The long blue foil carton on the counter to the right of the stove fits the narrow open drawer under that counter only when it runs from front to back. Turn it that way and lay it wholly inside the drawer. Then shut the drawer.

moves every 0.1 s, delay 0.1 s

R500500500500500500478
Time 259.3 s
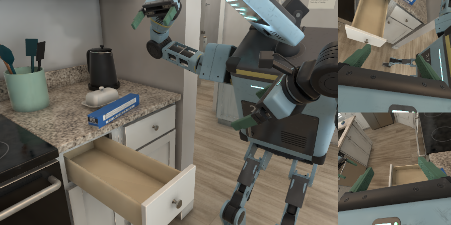C523 R484514462466552422412513546109e489543555 L546558387461561569562463569110e628571348

R498504502501500500500
R495509506502500499500
R489519512505499498500
R482529519508498498500
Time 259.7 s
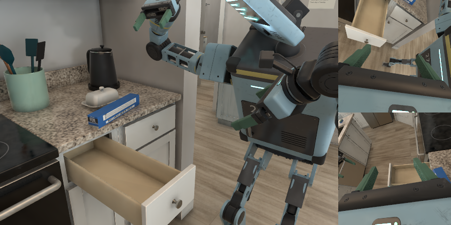C523 R482519465467556424412512546088e487548555 L546558387461561569562463569110e628571348

R478536524510498497500
R476538527511499496500
R476538529512499496500
R476537530512499497500
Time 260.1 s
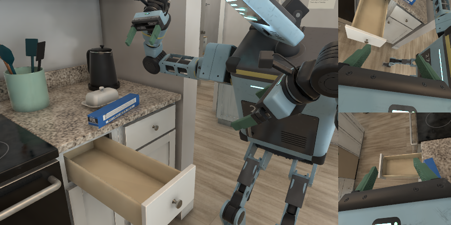C523 R472534476472568432412510546088e484565551 L546558387461561569562463569110e628571348

R477535528511499497500e500529495
R480531525510499497500e504520501
R482527523509499497500e509512510
R482527523509499498500e513508516
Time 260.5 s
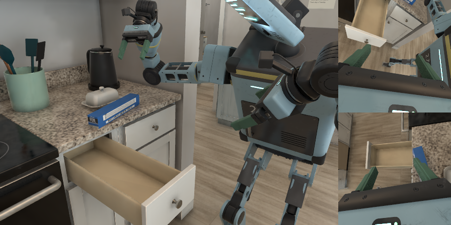C523 R462548487476578442411507545088e485575551 L546557387461561569562463569110e628571348

R482528523509499498500e514506517
R481530523509499497500e513505515
R479534524510499497500e513506514
R478539525511499497500e513506513
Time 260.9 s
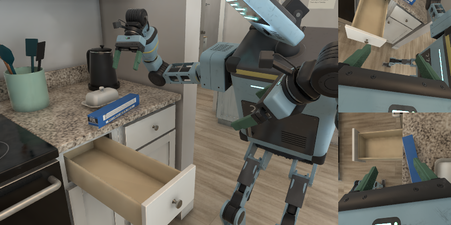C523 R453563499481587455410504544088e491578558 L546558387461561569562463569110e628571348

R479541523511499497500e515502516
R480543520511499497500e515496517
R483542514511499497500e512494514
R488538507509499498500e507495508
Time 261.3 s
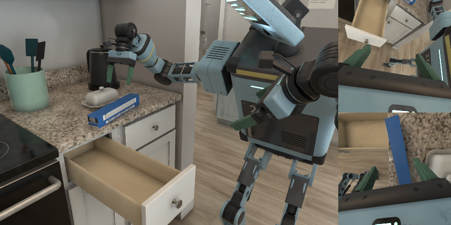C523 R445582506487594469410501543088e497577564 L546558387461561569562463569110e628571348

R493528501506500499500e503499503
R497516499504500499500
R499507499
hold
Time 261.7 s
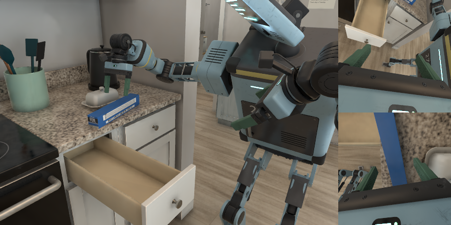C523 R443588506488596473409500542088e498577565 L546558387461561569562463569110e628571348

hold
R499504498
R498509495
R497518491501500500500
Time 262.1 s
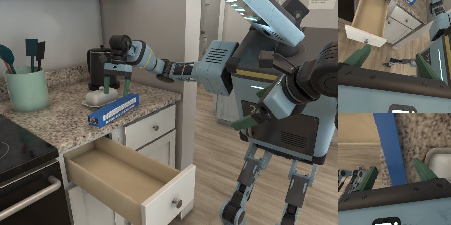C523 R443590505488596473409500542088e498577565 L546558387461561569562463569110e628571348

R496526488
R496528489501500500500
R496527492
R497523494
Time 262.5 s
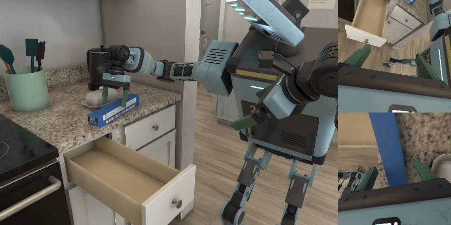C523 R441601500488596475409500542088e498578565 L546558387461561569562463569110e628571348

R498518496
R499512497500500500500
R499507498
hold
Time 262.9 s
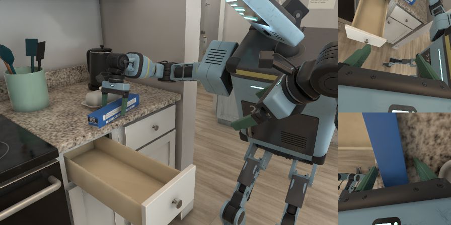C523 R440607499488596475409500542088e499578565 L546558387461561569562463569110e628571348

hold
R500500500500500500460
R500500500500500500460
R500500500500500500460
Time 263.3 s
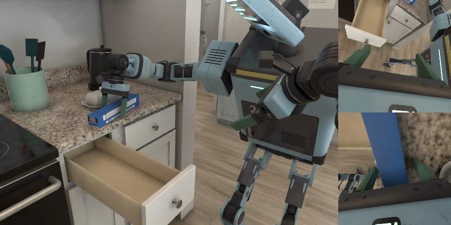C523 R440607499488596475409500542071e499578565 L546558387461561569562463569110e628571348

R500499500500500500460
R500500500500500500460
R500500500500500500490
R500499500500500500490
R500496500500500500490
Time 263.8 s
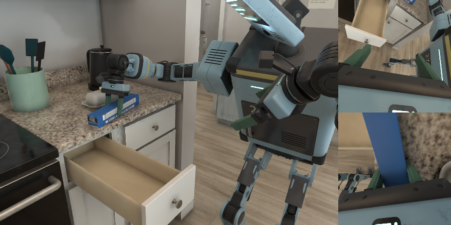C523 R440607499488596475409500542049e499578565 L546558387461561569562463569110e628571348

R500491500
R500484500
R500480500
R500480500
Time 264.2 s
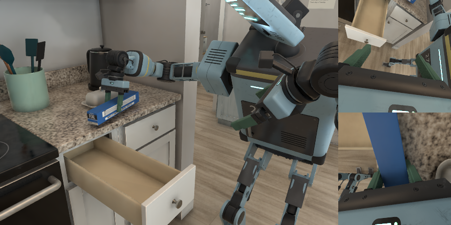C523 R440601499488596475409500542049e497577564 L546558387461561569562463569110e628571348

R500484500
R501491500
R500496500
R500499500
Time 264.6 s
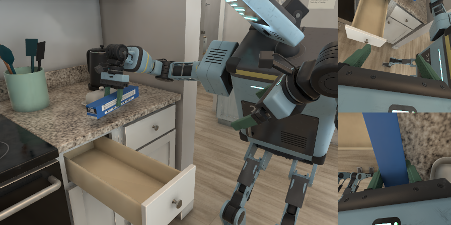C523 R440597499488596475409500542049e496576564 L546558387461561569562463569110e628571348

hold
R501500499
R503498493500499500500
R505496485500497500500
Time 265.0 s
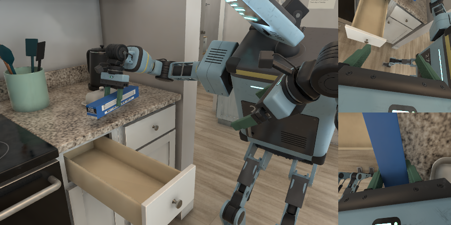C523 R441597498488596475409500542049e496576563 L546558387461561569562463569110e628571348

R509495475500492500500
R512494467500486500500
R514495465500483500500
R514496465500482500500
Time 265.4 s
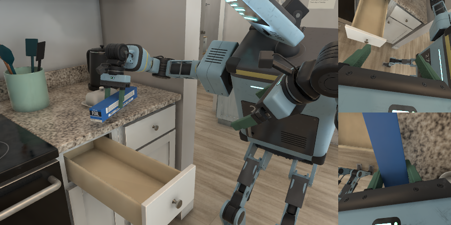C523 R446595485493596474403500525049e491570559 L546558387461561569562463569110e628571348

R514497465500481500500
R514498465500481500500
R513499465499482499500
R513499465499482499500
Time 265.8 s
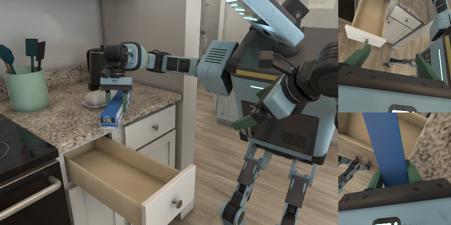C523 R452595470501596473400500497049e484561552 L546558387461561569562463569110e628571348

R513499466500481500500
R514499466500481501500
R514499466500482500500
R514499466500482500500
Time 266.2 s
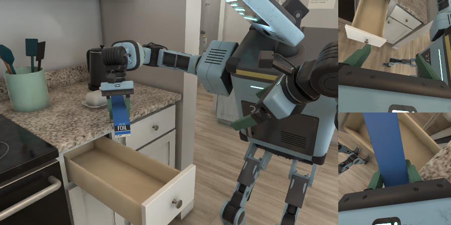C523 R458595455508596474405500469049e479550542 L546558387461561569562463569110e628571348

R513500466499481500500e489484469
R513503466499481500500
R513509468500482500500
R511515471500482500500
